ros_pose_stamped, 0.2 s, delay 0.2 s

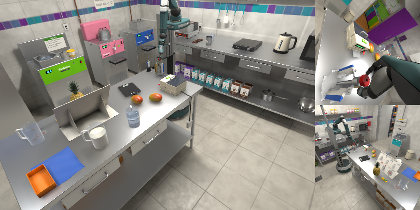R 232 -496 1091, -21 -19 -96, 64 -77 1, 28, tips 15 17 125, 15 76 126, 6 43 74. Base. Camera 1482 -1837 1823, -57 58 -59, 74 67 -5
pose: {position: {x: 0.2320, y: -0.4963, z: 1.0911}, orientation: {x: 0.931, y: 0.336, z: -0.134, w: 0.052}}
gripper: {position: 0.0275}
thumb: {thumb_x: 0.0152, thumb_y: 0.0171, thumb_z: 0.1246}
index: {index_x: 0.0153, index_y: 0.0762, index_z: 0.1256}
middle: {middle_x: 0.0058, middle_y: 0.0430, middle_z: 0.0738}
base: {forward: 0.0000, left: 0.0000, turn_left: 0.000}

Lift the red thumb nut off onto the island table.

pose: {position: {x: 0.2331, y: -0.4950, z: 1.0903}, orientation: {x: 0.879, y: 0.418, z: -0.206, w: 0.100}}
gripper: {position: 0.0277}
thumb: {thumb_x: 0.0148, thumb_y: 0.0175, thumb_z: 0.1247}
index: {index_x: 0.0151, index_y: 0.0756, index_z: 0.1257}
middle: {middle_x: 0.0057, middle_y: 0.0431, middle_z: 0.0739}
base: {forward: -0.0002, left: 0.0000, turn_left: 0.000}
